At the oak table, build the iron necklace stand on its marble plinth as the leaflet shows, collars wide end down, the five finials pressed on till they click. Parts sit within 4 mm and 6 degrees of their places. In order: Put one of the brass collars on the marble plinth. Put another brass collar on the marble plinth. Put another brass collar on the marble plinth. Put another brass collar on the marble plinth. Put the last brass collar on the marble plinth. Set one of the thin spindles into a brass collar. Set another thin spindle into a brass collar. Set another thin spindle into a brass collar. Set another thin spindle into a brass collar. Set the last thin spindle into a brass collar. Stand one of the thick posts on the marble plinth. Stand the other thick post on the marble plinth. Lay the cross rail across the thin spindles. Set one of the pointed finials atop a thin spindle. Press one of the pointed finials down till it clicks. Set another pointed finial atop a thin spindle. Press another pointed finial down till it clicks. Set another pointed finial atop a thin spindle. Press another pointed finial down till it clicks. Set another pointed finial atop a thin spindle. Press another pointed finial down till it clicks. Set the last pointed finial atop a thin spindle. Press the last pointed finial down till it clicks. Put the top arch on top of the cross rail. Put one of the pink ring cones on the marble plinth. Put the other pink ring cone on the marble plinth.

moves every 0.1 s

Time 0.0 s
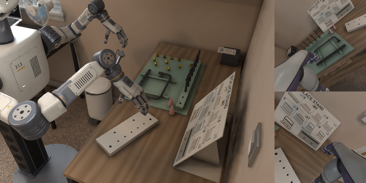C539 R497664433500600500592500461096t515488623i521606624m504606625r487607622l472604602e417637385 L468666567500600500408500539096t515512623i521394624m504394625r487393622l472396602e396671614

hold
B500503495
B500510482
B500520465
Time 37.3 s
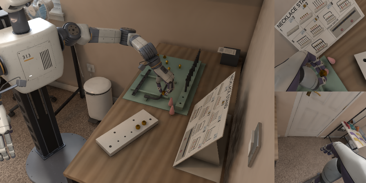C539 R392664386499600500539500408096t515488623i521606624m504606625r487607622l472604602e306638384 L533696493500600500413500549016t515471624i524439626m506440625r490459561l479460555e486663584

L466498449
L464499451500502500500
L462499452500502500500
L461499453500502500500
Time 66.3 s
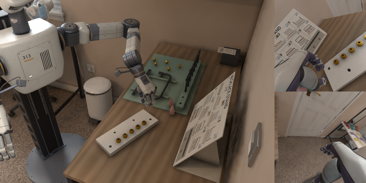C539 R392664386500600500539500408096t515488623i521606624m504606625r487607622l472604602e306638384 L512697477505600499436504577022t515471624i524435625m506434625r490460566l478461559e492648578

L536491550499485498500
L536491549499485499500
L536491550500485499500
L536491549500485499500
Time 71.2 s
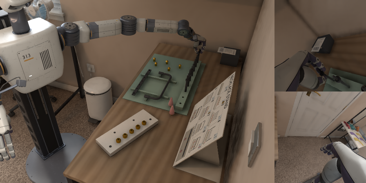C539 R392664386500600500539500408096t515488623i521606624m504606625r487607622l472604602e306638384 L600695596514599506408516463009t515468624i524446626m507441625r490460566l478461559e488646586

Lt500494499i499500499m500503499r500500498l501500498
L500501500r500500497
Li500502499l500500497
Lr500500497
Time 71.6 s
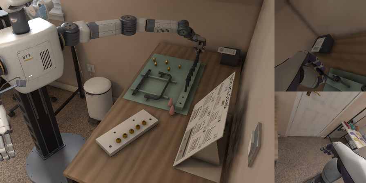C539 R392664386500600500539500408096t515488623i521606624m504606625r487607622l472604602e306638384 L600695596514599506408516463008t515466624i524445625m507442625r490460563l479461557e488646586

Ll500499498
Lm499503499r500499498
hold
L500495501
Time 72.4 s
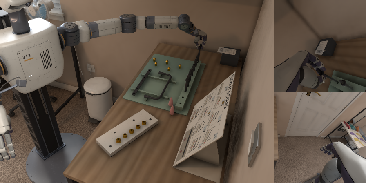C539 R392664386500600500539500408096t515488623i521606624m504606625r487607622l472604602e306638384 L600684596514599506408516463007t515466624i524445625m506442625r491459561l479460555e487644587

L497446495
L493442490500501500500
L488441484
L482447477500502501500
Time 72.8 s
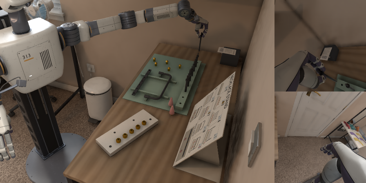C539 R392664386500600500539500408096t515488623i521606624m504606625r487607622l472604602e306638384 L597663592515599506408516464007t515466624i524445625m506442625r491459561l479460555e487639588

L477453468500502501500
L471465460500503501500
L467476454500504501500
L465488452500504502500e491498512
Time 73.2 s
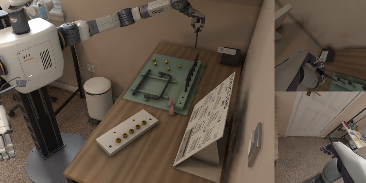C539 R392664386500600500539500408096t515488623i521606624m504606625r487607622l472604602e306638384 L586650577514599505407515468007t515466624i524445625m506442625r491459561l479460555e484637593

L464497450499504503500
L463504449499504503500
L463509448499504502500
L464511449499504502500
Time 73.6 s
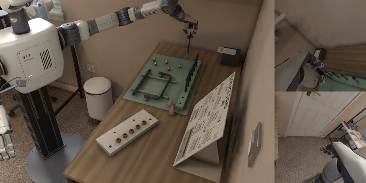C539 R392664386500600500539500408096t515488623i521606624m504606625r487607622l472604602e306638384 L572651558513599504405513472007t515466624i524445625m506442625r491459561l479460555e481637597

L464512449499504503500
L463512449499504503500
L463513448500504503500
L463512448500504502500
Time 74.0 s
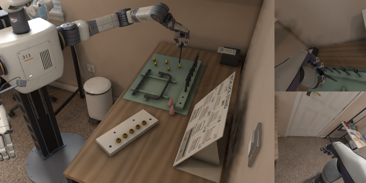C539 R392664386500600500539500408096t515488623i521606624m504606625r487607622l472604602e306638384 L558655538511599504403511477007t515466624i524445625m506442625r491459561l479460555e482638595

L464512448500504502500
L463512449499504502500e510498483
L464512450499504503500e512497480
L463511450499504502500e513496477
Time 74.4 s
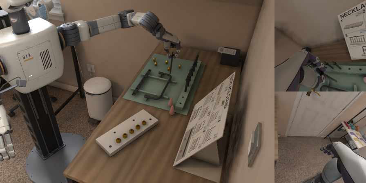C539 R392664386499600500539500408096t515488623i521606624m504606625r487607622l472604602e306638384 L543659519509600502402509482007t515466624i524445625m506442625r491459561l479460555e486638590

L463511449500504502500e515499473
L464510450500504502500
L464511450500504502500
L464510450500504502500
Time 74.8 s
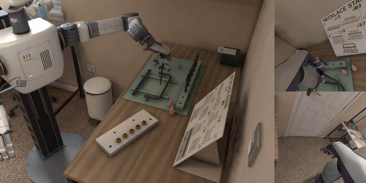C539 R392664386499600500539500408096t515488623i521606624m504606625r487607622l472604602e306639384 L529663500507600502401507487007t515466624i524445625m506442625r491459561l479460555e492638578

L464511450500504502500
L464510450499504502500
L463510450499504502500e510496456
L463510450500504502500e507483454
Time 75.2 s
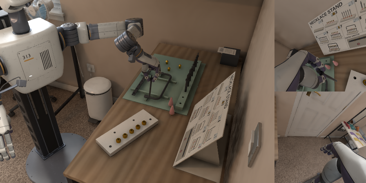C539 R392664386499600500539500408096t515488623i521606624m504606625r487607622l472604602e306638384 L515668481505600501400505492007t515466624i524445625m506442625r491459561l479460555e497639561

Re499498501 L464510450500504502500e504474453
L464510450500504502500e501471454
L464510450499504502500e497469452
L464510451499504501500e494476449
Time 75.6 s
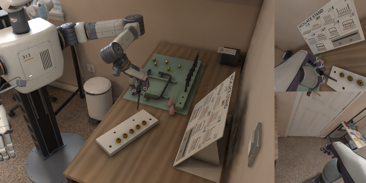C539 R392664386500600500539500408096t515488623i521606624m504606625r487607622l472604602e306638384 L501672461503600501400503497007t515466624i524445625m506442625r491459561l479460555e497628543

L464510451499504501500e492486448
L464510450500504501500e490495446
L463511449500504502500e485489446
L466514453500504502500e483493449
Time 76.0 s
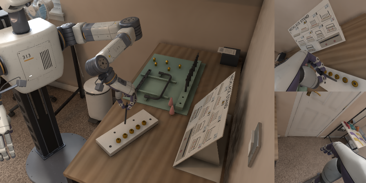C539 R392664386499600500539500408096t515488623i521606624m504606625r487607622l472604602e306638384 L487676442501600501400501502007t515466624i524445625m506442625r491459561l479460555e493623522

L470518460499503501500e485501458
L479522472499502501500e490511470
L489523484e495512483
L496518494
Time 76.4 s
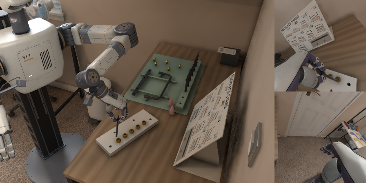C539 R392664386500600500539500408096t515488623i521606624m504606625r487607622l472604602e306638384 L480684432500600500400500504007t515466624i524445625m506442625r491459561l479460555e489625509

hold
hold
hold
hold
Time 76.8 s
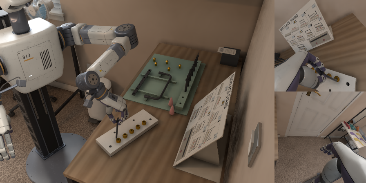C539 R392664386500600500539500408096t515488623i521606624m504606625r487607622l472604602e306638384 L480685432500600500400500505007t515466624i524445625m506442625r491459561l479460555e489626509

L500499499500501498500
L499499499501501496500
L497499498501500494500t499495499
L496500498501499493500
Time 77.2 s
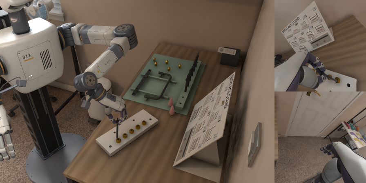C539 R392664386500600500539500408096t515488623i521606624m504606625r487607622l472604602e306638384 L479685432505600501400505505007t515466624i524445625m506442625r491459561l479460555e488626507

L497500499501500493500
L498500499501500495500
L499500500501500497500
hold
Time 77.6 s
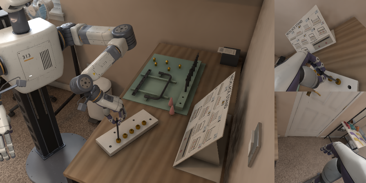C539 R392664386500600500539500408096t515488623i521606624m504606625r487607622l472604602e306638384 L479685431512599502401511505007t515466625i524445625m506442626r491459561l479460555e486625504

L500500500
hold
hold
L500501500
L499503499
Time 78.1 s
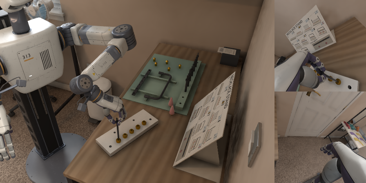C539 R392664386500600500539500408096t515488623i521606624m504606625r487607622l472604602e306638384 L479685431512599502401512505007t514466625i524445625m506442626r491459561l479460555e486625504

L499505499
L499506499
L500506500
L499506501
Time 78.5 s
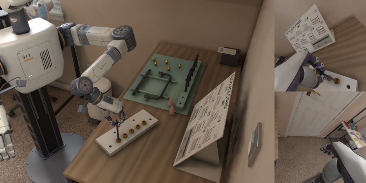C539 R392664386500600500539500408096t515488623i521606624m504606625r487607622l472604602e306638384 L479688431512599502401512505007t514466625i524445625m506442626r491459561l479460555e486627504

L499506501
L499506501
L500506500
L500506500
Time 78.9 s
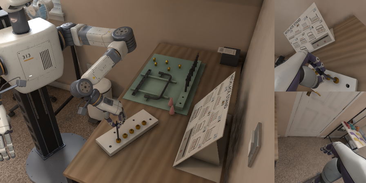C539 R392664386500600500539500408096t515488623i521606624m504606625r487607622l472604602e306638384 L478690431512599502401512505007t514466625i524445625m506442626r491459561l479460555e486628503

L500506500
L500505500
L500505500
L500506500
